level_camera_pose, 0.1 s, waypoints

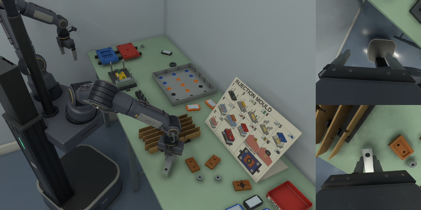R 56 1021 751, 0 100 0, 95 0 -32, 26. L -564 897 1459, 0 100 0, 80 0 -60, 110. Base. Camera 1058, 0 67 74, 100 0 0
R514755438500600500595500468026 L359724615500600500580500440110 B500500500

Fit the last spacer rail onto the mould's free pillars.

R514754438501600500595500468000
